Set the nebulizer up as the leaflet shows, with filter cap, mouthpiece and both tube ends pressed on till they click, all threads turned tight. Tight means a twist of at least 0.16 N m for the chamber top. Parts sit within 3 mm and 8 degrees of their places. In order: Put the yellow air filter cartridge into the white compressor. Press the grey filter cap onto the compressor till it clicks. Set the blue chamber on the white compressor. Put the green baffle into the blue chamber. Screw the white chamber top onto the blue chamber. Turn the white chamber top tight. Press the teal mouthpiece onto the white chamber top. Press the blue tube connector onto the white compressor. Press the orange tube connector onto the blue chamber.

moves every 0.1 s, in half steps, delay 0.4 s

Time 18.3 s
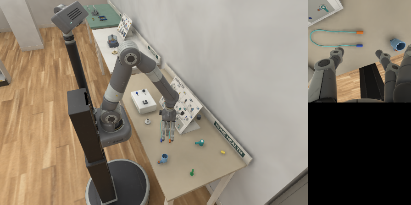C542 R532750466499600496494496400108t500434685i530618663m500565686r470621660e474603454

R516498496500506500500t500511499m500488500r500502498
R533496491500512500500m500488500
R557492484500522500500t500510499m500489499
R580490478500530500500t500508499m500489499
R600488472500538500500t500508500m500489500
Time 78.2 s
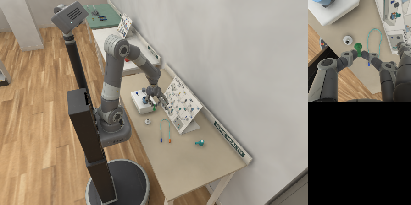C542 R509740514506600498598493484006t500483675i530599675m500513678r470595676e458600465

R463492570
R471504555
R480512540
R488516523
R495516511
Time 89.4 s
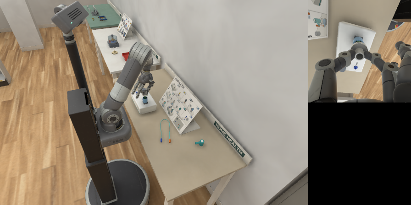C542 R490737551495600497417494444016t500479675i530595676m500518677r470599675e486611471

R500506500
R500516500
R500526498502500498500
R500530498
R498528498
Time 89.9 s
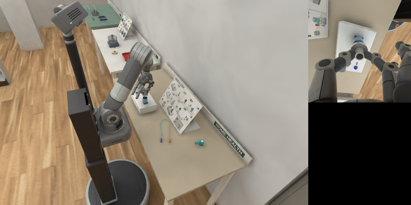C542 R490737551495600497417495444016t500479675i530595676m500518677r470599675e487612472

R500524500
R502518500
R500510500
hold
hold
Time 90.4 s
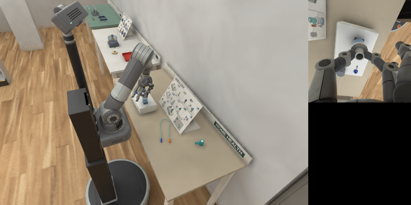C542 R490745551496600498417496444016t500479675i530595676m500518677r470599675e489614474

R500502500500516500500
R500502500500532500500
R500502498500550500500
R500502498500566500500
R500502498500580500500
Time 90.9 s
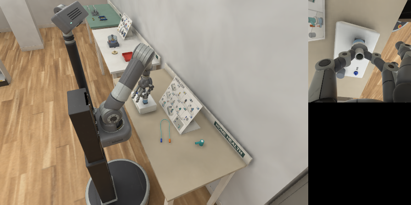C542 R490747551496600498416496446016t500479675i530595676m500518677r470599675e490615476

R500502498500592500500
R500502498500596500500
R500502498500596500500
R500502498500596500500
R500502498500596500500
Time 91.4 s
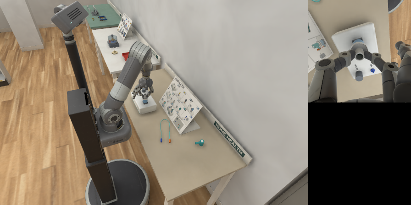C542 R490747551496600500400496504016t500479675i530595676m500518677r470599675e486613477

R498502498500596500500
R498502500500596500500
R500502500500596500500
R500502500500596500500
R498502498500596500500
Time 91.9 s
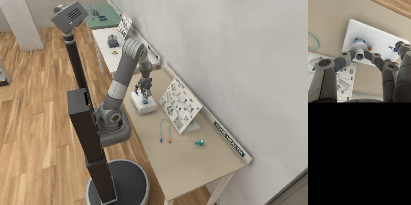C542 R490747551498600504445496583016t500479675i530595676m500518677r470599675e477610478

R498502500500594500500
R498502500500594500500
R500502500500596500500
R500502500500596500500
R498502500500596500500
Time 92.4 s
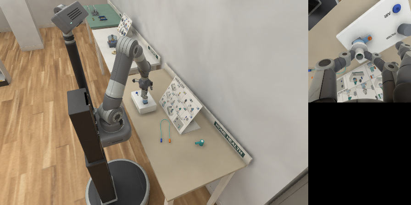C542 R489747551502600504535495594016t500479675i530595676m500518677r470599675e469608481

R498502500500596500500
R500502500500596500500
R500502502500596500500
R500502502500596500500
R500502500500596500500
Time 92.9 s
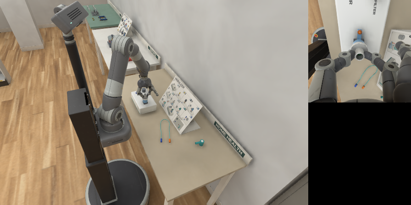C542 R490747551504600501596496527016t500479675i530595676m500518677r470599675e462607485

R500502500500594500500
R500502502500586500500
R500502502500576500500
R500502500500564500500
R500502500500548500500
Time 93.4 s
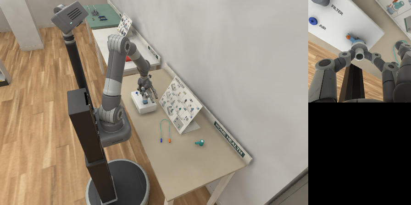C542 R489748551503600498579496439016t500479675i530595676m500518677r470599675e457608489

R500502500500526500500
hold
hold
R500500500t500519492m500471487
Rt500507498m500490497
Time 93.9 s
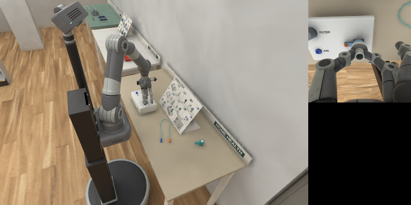C542 R490748551501600496529496404016t500479675i530595676m500518677r470599675e454609492

Rt500499500m500501500
R500500500500498500500t500498500m500502500
R500500500500490500500t500497500m500503500
R500500500500478500500t500496500m500503500
R500500500500460500500t500494500i500513493m500505500r500512492
R500500498500442500500t500496500i500520489m500505500r500519488
R500500498500428500500i500518490r500520487
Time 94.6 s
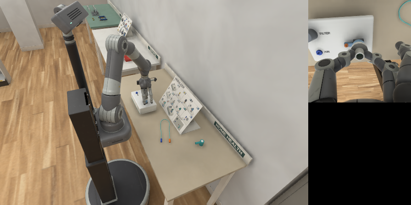C542 R489747551501600496528496404021t500477675i530595676m500521678r470599675e454609492

R500498500500418500500i500517488r500515489
R500498500500420500500i500511492r500508493
R502500500500426500500i500509493
R502500500500436500500i500505496r500505496
R500500498500448500500
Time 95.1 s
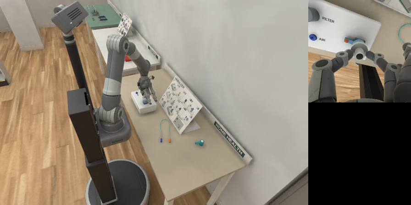C542 R489748551503600497567495426032t500472675i530612667m500526678r470616665e456609491

R500500498500458500500i500502499
R500500500500466500500
R500500500500478500500
R500500500500488500500
R500500500500494500500
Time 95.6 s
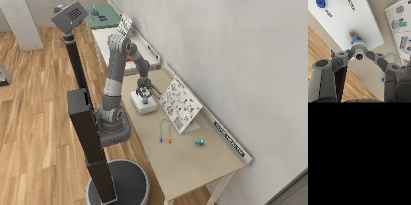C542 R490747551505600499599495485032t500472675i530624658m500527678r470623659e459608488

Ri500502498
hold
hold
Rt500504500i500502498m500496500
R500502500500500498500
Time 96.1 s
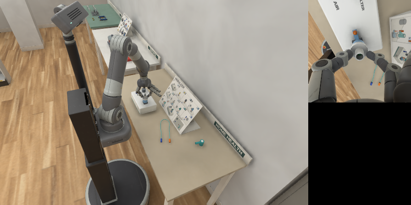C542 R490748551505600500600495505032t500472675i530623659m500527678r470625657e460608487

Rm500496500
R500500500t500504500m500496500
Rt500504500m500496500
Rm500496500
Rt500499500m500500501
R500500500500502500500t500508497i500501499m500486495r500497502
R500498500500516500500t500518493i500497502m500472487r500494505
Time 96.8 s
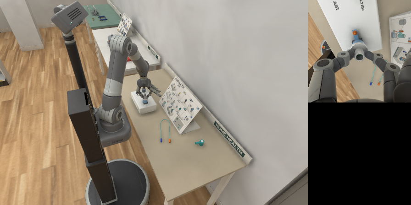C542 R490748551506600500600494505024t500475675i530622659m500523678r470625657e460608487

R500498500500532500500t500525489i500494505m500462480r500493506
R500498500500550500500t500525489i500492506m500465481r500492506
R500498500500566500500t500526488i500494504m500464481r500492506
R500500498500582500500i500495503r500492506
R500500498500594500500i500499501r500492505
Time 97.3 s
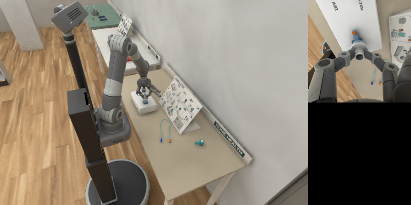C542 R490748551506600500600494499019t500477675i530620661m500519677r470622659e459608487

R502500500500594500500i500502499r500492505
R502500500498588498500r500492505
R500500500498574498500r500492505
R500500500500558500500r500492505
R502500500500546500500
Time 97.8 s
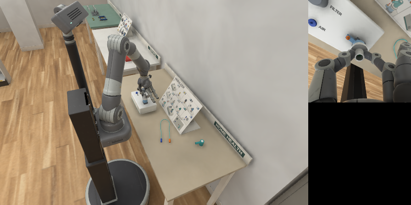C542 R489748551504600497576495436017t500478675i530605672m500518677r470611668e456609490

R502500500500538498500
R502500500500538498500
R502500498498536500500
R504500498498526500500
R504500498498518498500
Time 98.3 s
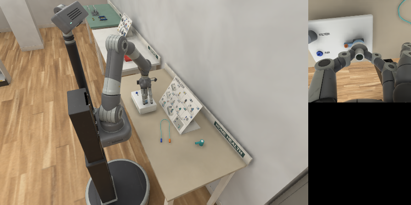C542 R489748551500600495521495402018t500478675i530608670m500519677r470599675e453610493

R504500498498516498500
R502500498498514498500
R502500498498514498500
R502500498498514498500
hold
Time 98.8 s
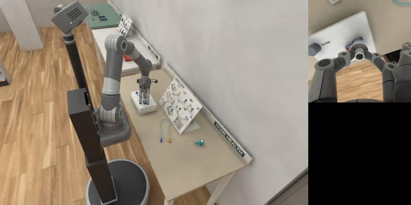C542 R489748551499600495496495400018t500477675i530608670m500518677r470598676e452610494

hold
Rt500521492m500473488
R502498496t500507498m500490497
Rt500499500m500501500
R502498498498502500500t500498500m500502500
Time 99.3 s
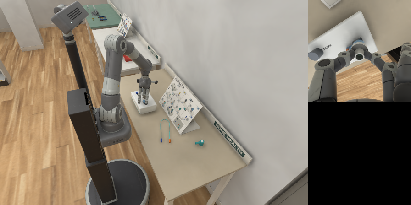C542 R489748551499600495485495401018t500477675i530608670m500518677r470598676e451610494

Rt500497500m500503500
Rt500496500m500504500
Rt500494500i500508494m500507500r500513492
Ri500507495r500519487
Rt500497500i500507494r500520487
R500498500t500497500i500508493m500504501r500515489
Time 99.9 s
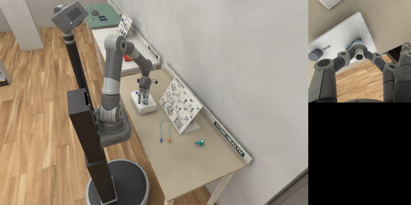C542 R490747551499600495484494401023t500475676i530608670m500521677r470598676e451610494

R502484498t500491500i500505496m500510501r500510492
R507468493t500491500
R529456471500498500500r500505496
R558452450i500505496
R580454432500496500500i500505495
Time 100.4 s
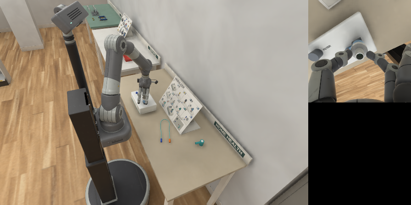C542 R490747551499600494484494401035t500469676i530614666m500528678r470619662e451610495

R591460421500494500500
R593464419i500504496
R595466419498496500500
R597466418498494500500
R595466419
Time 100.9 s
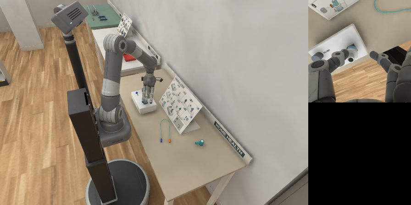C542 R501736541500600495486495401053t500461676i530621660m500537678r470624658e453605484

R595464419500496500500
R595466419500494500500
R595466419
R595466419500496498500
R594466417500494498500
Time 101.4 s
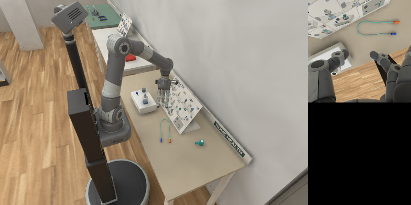C542 R528726518499600495491495401053t500460676i530620661m500537678r470625657e460603475

R594466417
R597466418498496500500
R595470419500494500500i500505496
R595490419500494498500
R591518421500496498500
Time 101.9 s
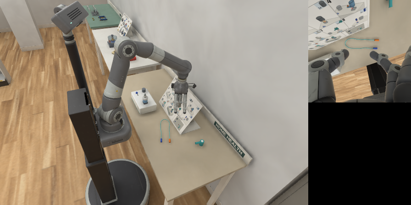C542 R554716495500600496496496400053t500460676i530621661m500537678r470625657e469604472

R576560434i500501499
R559596450
R543614464
R530622473
R524620480
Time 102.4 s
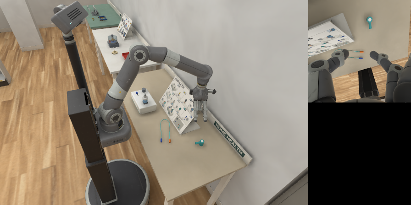C542 R581712472499600495501495400053t500460676i530625657m500537678r470625657e487612472

R524612482
R521598484
R517586486
R513568489
R511554491
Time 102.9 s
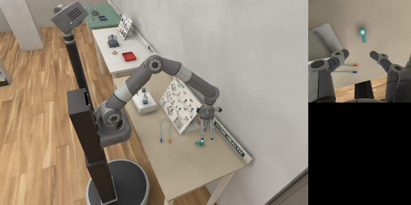C542 R593742461499600495501495400053t500460676i530625657m500537678r470625657e507627473

R508538495
R502524498
R502510500
R500504500
hold
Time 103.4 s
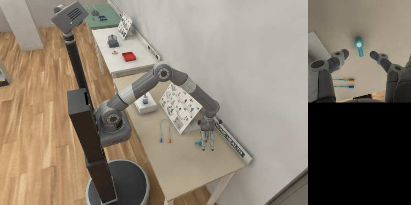C542 R598764457499600495501495400053t500460676i530625657m500537678r470625657e518639472

hold
R500508500t500505500m500495500
R500518500m500494500
R500528500t500505500
R502532500t500506500m500494500
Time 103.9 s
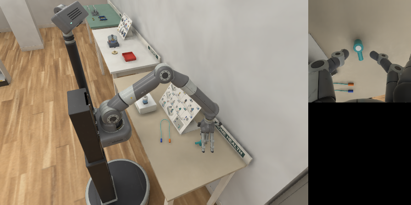C542 R598768456500600495501495400053t500460676i530625657m500537678r470625657e519641472

R500534500t500506500m500494500
R500530500t500506500m500494500
R500522500t500505500m500494500
R500514500t500505500m500494500
R500506500t500505500m500494500
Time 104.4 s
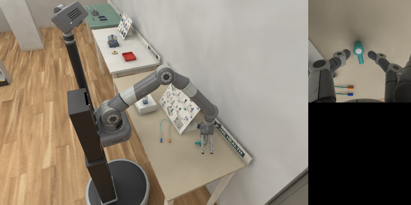C542 R598773456500600495501495400042t500465676i530625657m500531678r470625657e521644472

R500502500t500501500m500498500
Rt500510497i500497502m500484494r500497502
Rt500519492i500494505m500470486r500494505
Rt500527488i500493506m500461479r500493506
Rt500526489i500492506m500462480r500492506
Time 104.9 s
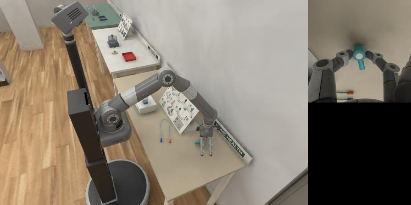C542 R598779456500600495501495400029t500472676i530625657m500524679r470625657e523647472

R500496500t500526489i500492506m500461480r500492506
R500482500i500492506r500492506
R500464500i500492505r500492505
R500434500i500492505r500492505
R498408500i500492505r500492505
R498386500i500492505r500492505
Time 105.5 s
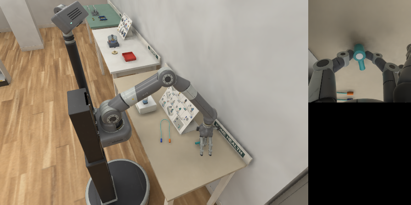C542 R598779456500600495501495400024t500474675i530615665m500522678r470615665e523647472

R498376502i500492504r500492505
R493372509500498502500
R480378518
R454400541i500496502
R428428561
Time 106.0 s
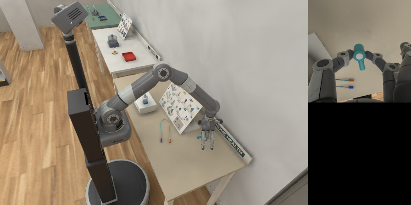C542 R598758456501600495501495400024t500474675i530604672m500522678r470604672e515636472

R411462577500498502500
R404488584498496502500
R402498586
R400500586500498502500
R400500584500498502500
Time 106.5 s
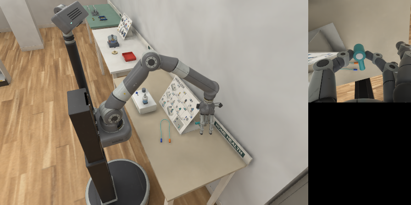C542 R589729465501600496502496400024t500474675i530596676m500522678r470598675e498619473

R402500584500498502500
R402502586500496502500
R400502584
R402500584500498502500
R402500584500498502500
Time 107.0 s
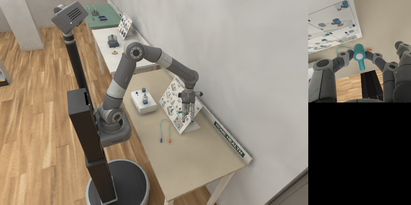C542 R561727488501600495504495400024t500474675i530594677m500522678r470598675e477608476

R404500584500498502500
R404500584500496502500
R402500584
R403500582500498502500
R407500579
